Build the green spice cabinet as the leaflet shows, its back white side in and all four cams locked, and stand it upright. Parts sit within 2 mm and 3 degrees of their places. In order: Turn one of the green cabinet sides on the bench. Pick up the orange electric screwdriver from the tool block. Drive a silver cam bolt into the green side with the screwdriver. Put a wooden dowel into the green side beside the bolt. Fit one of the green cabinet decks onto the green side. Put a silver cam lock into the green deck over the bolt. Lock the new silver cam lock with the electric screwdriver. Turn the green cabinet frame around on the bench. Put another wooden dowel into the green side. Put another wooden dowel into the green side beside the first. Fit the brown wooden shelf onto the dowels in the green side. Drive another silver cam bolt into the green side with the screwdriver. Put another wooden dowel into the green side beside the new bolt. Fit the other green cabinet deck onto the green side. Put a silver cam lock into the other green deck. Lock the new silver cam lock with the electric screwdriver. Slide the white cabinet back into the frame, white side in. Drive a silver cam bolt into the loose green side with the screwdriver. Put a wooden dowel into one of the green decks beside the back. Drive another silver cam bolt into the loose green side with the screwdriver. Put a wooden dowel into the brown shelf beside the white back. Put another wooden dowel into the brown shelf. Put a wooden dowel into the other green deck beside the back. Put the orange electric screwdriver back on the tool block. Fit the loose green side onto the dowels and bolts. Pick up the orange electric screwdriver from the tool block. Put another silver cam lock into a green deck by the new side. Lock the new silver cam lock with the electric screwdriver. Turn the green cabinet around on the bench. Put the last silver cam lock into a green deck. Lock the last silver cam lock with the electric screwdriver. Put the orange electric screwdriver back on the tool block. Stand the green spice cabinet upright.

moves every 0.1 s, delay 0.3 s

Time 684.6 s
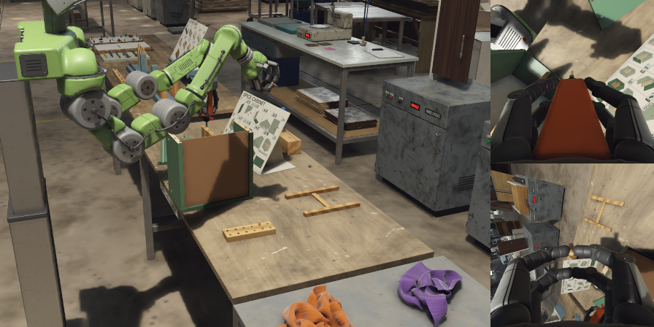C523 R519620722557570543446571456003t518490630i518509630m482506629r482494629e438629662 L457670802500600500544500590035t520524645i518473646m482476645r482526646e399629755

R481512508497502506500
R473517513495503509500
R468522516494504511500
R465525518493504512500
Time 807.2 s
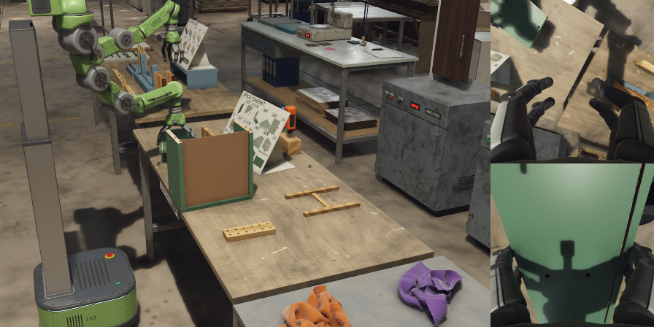C523 R414730872500600499401500487126t519414639i518586638m482586638r482414639e364663814 L403651964499600500429499571058t519537646i518463646m482463646r482537647e348615916

hold
Lt500504501i500497501m500496501r500503501
Lt500520501i500480501m500480501r500520501
Lt500543495i500456495m500456495r500543495
Lt500554483i500446485m500446485r500552486
Lt500542481i500454481m500454481r500546481
hold
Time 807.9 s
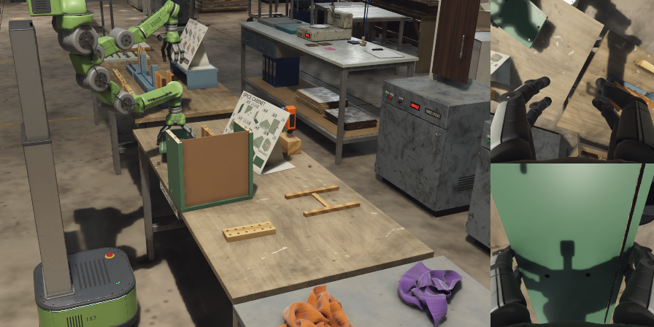C523 R414730872500600499401500487126t519414639i518586638m482586638r482414639e364663814 L403651964499600500429499571082t519550648i518452648m482452648r482548648e348615916

Rr500551511 Lt500509493i500489492r500512491
Lt500506494
hold
Lr500501499
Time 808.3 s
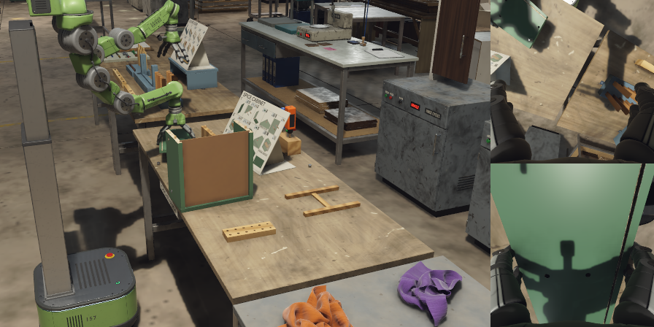C523 R414730872500600499401500487126t519414639i518586638m482586638r482414639e364663814 L403651964499600500429499571126t519598631i518399630m482399630r482601631e348615916

R500496498500501499500 L495497500502500502500t500498500i500502501m500502501r500498501
R501493496498501497500 L490495504505500505500t500494504i500508506m500508506r500492506
R502488492495501494500e500500501 L481491511510499510500t500498501i500502502m500502502r500497502e501486496
R504482487492502491500e498501501 L470486520516498517500i500500499m500500499r500502499e501484493
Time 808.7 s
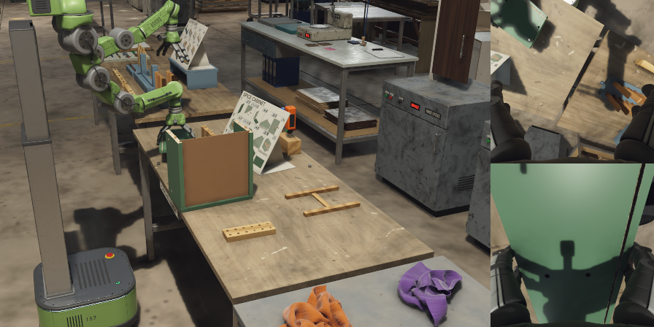C523 R414730872500600499401500487126t519414639i518586638m482586638r482414639e364663814 L403651964499600501429499571126t519601627i518398629m482398629r482601630e348615916

R505478484489503488500e494500502 L464484524519499520500i500498498m500498498r500504497e502491493
R506477483488503487500e494498503 L464485524519499520500
R507476483488503487500 L466487523518498520500
R507476482487503486500 L468488522518498519500
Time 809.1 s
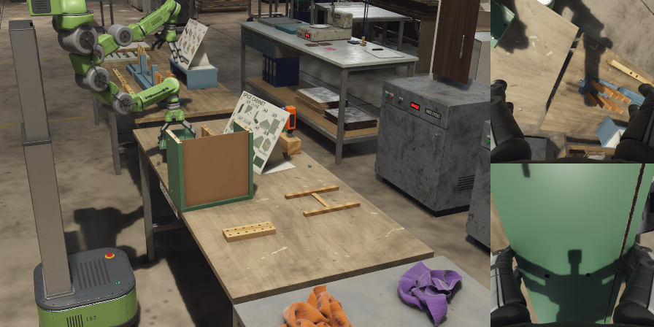C523 R417724868511599489401509489126t519414639i518586638m482586638r482414639e362663814 L392646972480596518431473567126t519598629i518402631m482401631r482598632e348610914

R507477482487503486500 L469488521517499518500
R506476483487503487500 L469487521517499519500
R506476483487503487500 L469484521519499520500
R505476484487503486500 L471481518520499522500
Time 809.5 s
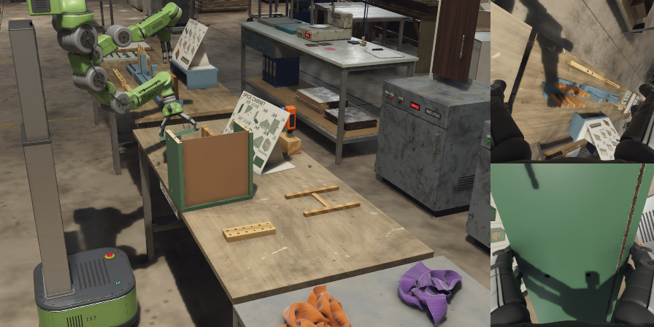C523 R420715860529591470404528490126t519414639i518586638m482586638r482414639e359663814 L378641984455579541442439554126t519599628i518401631m482400631r482600630e347611911

R505474485487503486500 L476476512520499523500e502521497
R504474486487503486500e499497505 L484472504518499524500e504520497
R504474487487502486500 L491470497516498523500
R503473488487502486500 L497469493515499521500
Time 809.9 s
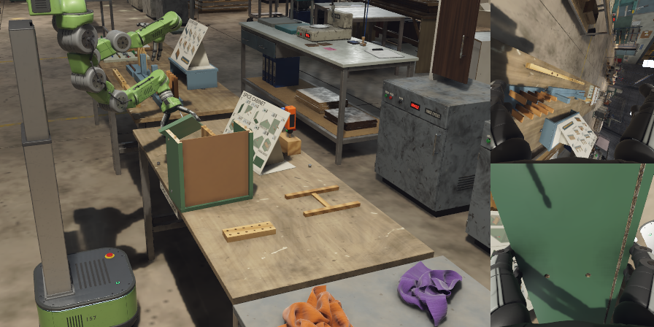C523 R423704853545576453411544487126t518415639i518586638m482586638r482414639e357662816 L365632993434548558465412533126t519599628i518401631m482400631r482600630e346617910

R502471488487502486500 L500468491514499519500
R501471489487502485500 L501468489513499519500
R501471490488502485500 L501469489512499519500
R500471491488501486500 L500469489513498519500e500513498
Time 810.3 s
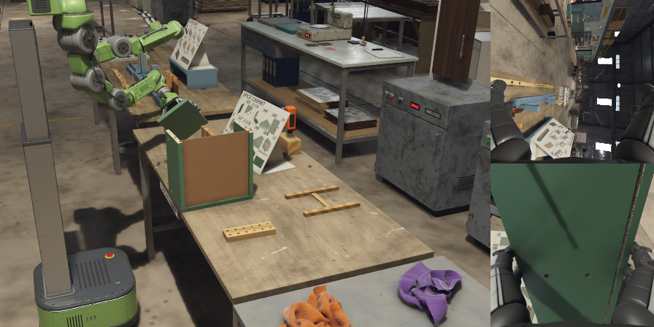C523 R426692847556555438422559480126t518415639i518586638m482586638r482414639e355661817 L361618993424510564495401510126t519599628i518401631m482400631r482600630e347623908

R500471491487501486500 L500468489513498519500e498515499
R500471491487501486500t500534510r500550511e500499502 L500468490513499520500e495511499
R500472493488501486500 L501468489513499520500
R498474494488501485500 L503468486514498521500
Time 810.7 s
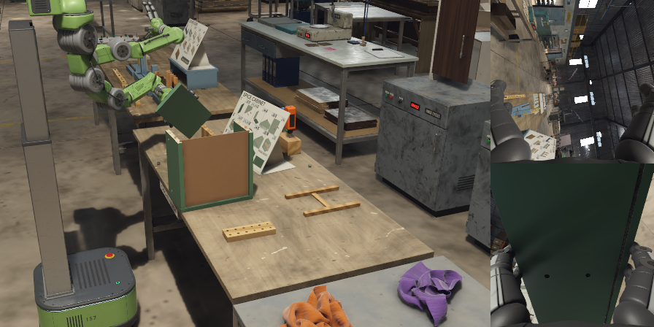C523 R427679843564529429435569469126t518415639i518586638m482586638r482414639e353660818 L362604989424477561523403491126t519599628i518401631m482400631r482600630e347626906

R497473495488500485500 L509470481516498524500
R497474497488500486500 L518476475517497526500
R497475499488500486500 L527484468517496526500
R496476500487499486500 L534491463517495526500
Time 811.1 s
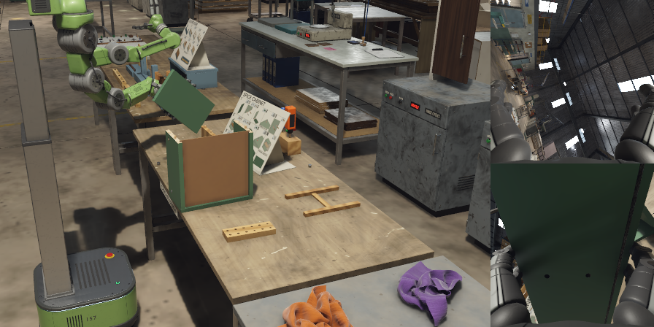C523 R427667841567500426451575456126t518415639i518586638m482586638r482414639e353660817 L364589984436443552551418474126t519599628i518401631m482400631r482600630e343630905

R495477501487499486500 L539496460518495527500
R494477502488499486500 L541498458518495527500
R494477503488499485500e501502500 L541498457518495527500e495506497
R493479503488499486500 L541498457518495526500
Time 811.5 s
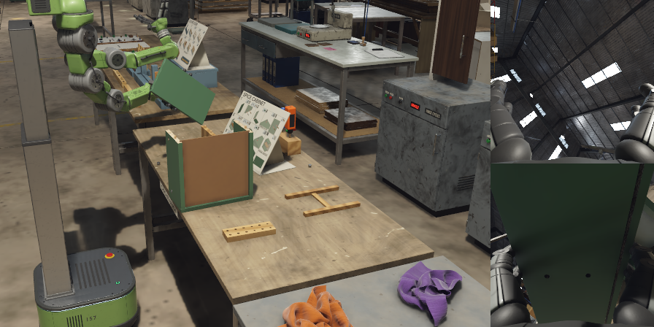C523 R425656841565472429467573441126t518415639i518586638m482586638r482414639e352661816 L378582969462413530579452462126t519599628i518401631m482400631r482600630e340636904

R493479504488498486500 L539500458519495526500
R493481505487498486500 L536504459519495526500
R493483505487498486500 L529516463520496525500
R492484506487498486500 L520531468522498523500
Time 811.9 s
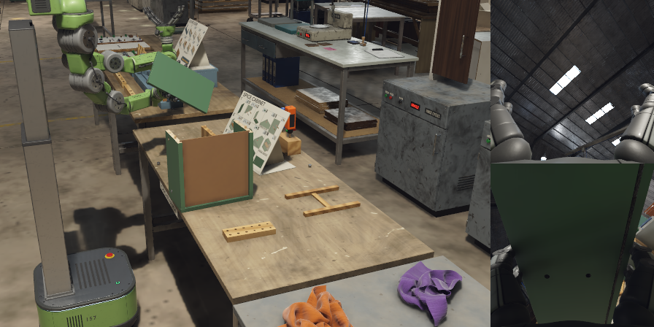C523 R422646844558447438483566427126t518415639i518586638m482586638r482414639e353662815 L398581950499400504592497461126t519599628i518401631m482400631r482600630e338639902

R493488505490498490500 L510531478517499517500
R497494502 L503516490509500508500
hold
R499498498500500499500
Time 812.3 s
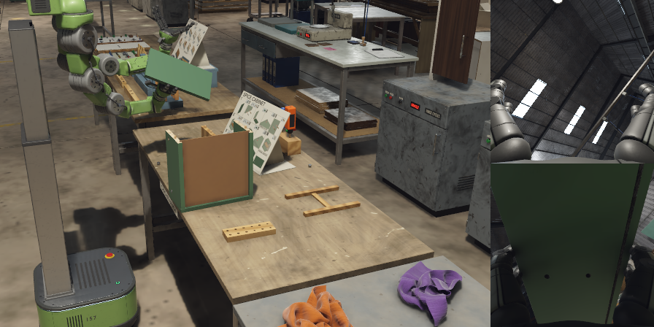C523 R419638848547425453498552415126t518415639i518586638m482586638r482414639e354664813 L411591935533409476587539472126t519599628i518401631m482400631r482600630e332643900

R499499498 L498499498500500500500
hold
hold
hold
